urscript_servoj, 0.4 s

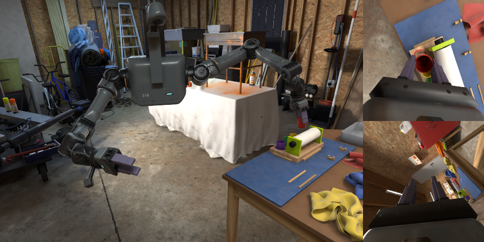R joints 48 24 -28 67 -46 18 -29, 717 -74 223, 48 88 0, -37 20 -91, 40. L joints 28 118 -55 93 -62 4 -12, 227 781 152, -1 33 -95, 100 -2 -1, 41. Torso joints 308. Base. Camera 1371 50 613, -94 5 -35, 7 100 -4
servoj([0.8335, 0.4130, -0.4964, 1.1741, -0.7950, 0.3136, -0.5064]) # right
rq_move(147) # right
servoj([0.4890, 2.0532, -0.9559, 1.6148, -1.0795, 0.0773, -0.2076]) # left
rq_move(145) # left
set_torso([0.308])
set_base([0.000, 0.000, 0.0000])

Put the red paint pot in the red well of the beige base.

servoj([0.5050, 2.0287, -1.0326, 1.6259, -1.0239, 0.0306, -0.1332]) # left
rq_move(172) # left
set_base([0.000, 0.000, -0.0005])
